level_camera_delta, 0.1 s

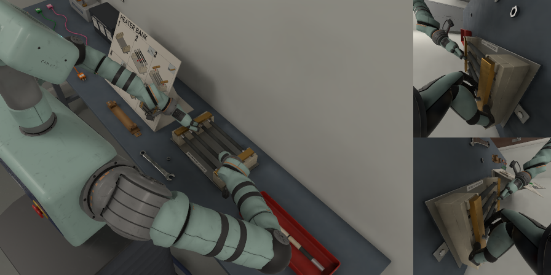R 85 959 685, 50 77 40, -63 0 78, 21, tips 13 16 91, 14 62 92, 5 37 54. L -57 960 863, 48 77 43, -67 0 74, 19, tips 12 -17 91, 14 -60 90, 5 -37 55. Base. Camera 1011, -1 77 64, 100 1 0

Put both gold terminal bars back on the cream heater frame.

R500500500500500500503t500499500i499502500m500500505 L500502500500500500509t501505500i499492501m500500505 B500500500
